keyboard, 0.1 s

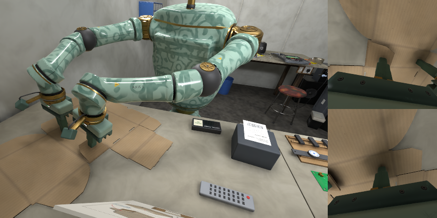R -340 399 469, -1 100 1, -85 -2 52, 0. L -207 386 389, -22 96 14, -82 -27 50, 0. Base. Camera 414, 3 53 85, 100 -6 0

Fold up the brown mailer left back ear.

R> a1 r2 L> f4 s1
